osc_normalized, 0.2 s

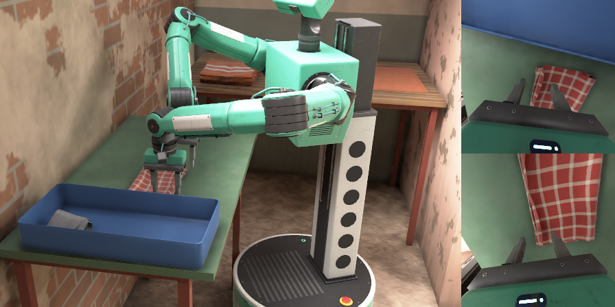R 508 105 44, 1 0 -100, 92 -39 1, 54. L 581 276 42, 0 0 -100, 92 -39 0, 54. Base. Camera 747 1560 731, -24 -88 -41, -97 26 2

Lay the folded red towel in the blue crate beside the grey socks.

[-0.001, 0.005, -0.031, -0.010, -0.028, 0.000, 0.02, -0.009, 0.003, -0.038, -0.013, -0.026, 0.000, 0.02, 0.000, 0.000, 0.000]
